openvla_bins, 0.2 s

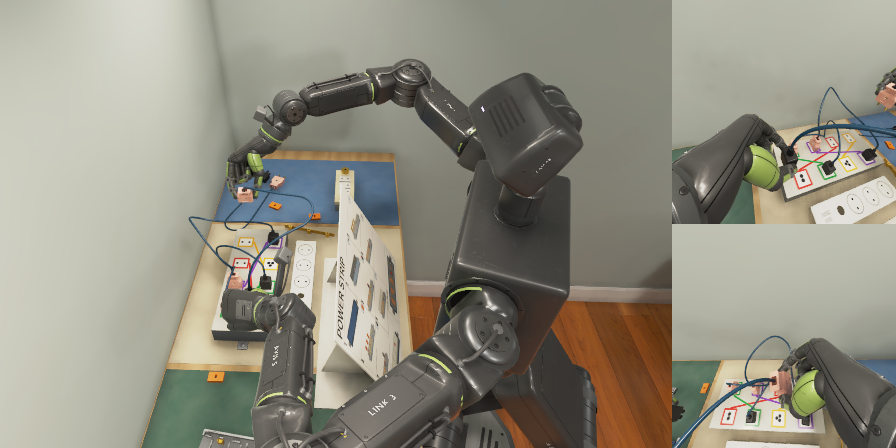R -212 -70 1090, -3 100 9, -94 -6 33, 13, tips 2 28 122, 18 66 125, 7 46 62, -10 44 56, -22 42 50. L -174 148 961, 2 7 100, 100 3 -2, 10, tips 17 -30 124, 15 -65 125, 7 -45 63, -10 -43 56, -22 -42 51. Base. Camera 1768, 1 -72 -70

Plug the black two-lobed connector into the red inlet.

120 163 150 114 123 125 0 128 128 128 128 128 128 128 128 128 128 128 128 128 128 128 128 135 135 128 128 128 0 128 128 128 128 128 128 128 128 128 128 128 128 128 128 128 128 128 128
